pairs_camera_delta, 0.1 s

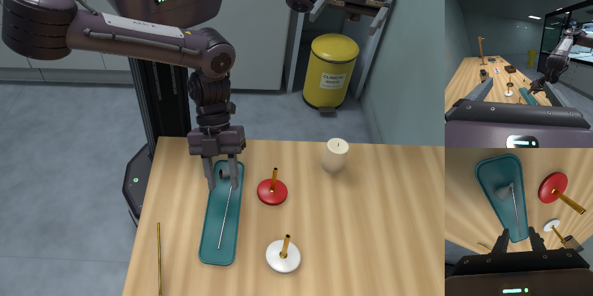R 2 75 810, 14 94 30, 94 -3 -33, 41. L 239 -252 752, -51 69 -51, -86 -35 38, 110. Camera 725, -1 -66 -75

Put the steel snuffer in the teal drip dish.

R: position x=-3 y=-29 z=-21 rotation rx=-0.1 ry=-0.1 rz=+0.1 grip=+25 | L: position x=+0 y=+0 z=+0 rotation rx=+0.0 ry=+0.0 rz=-0.1
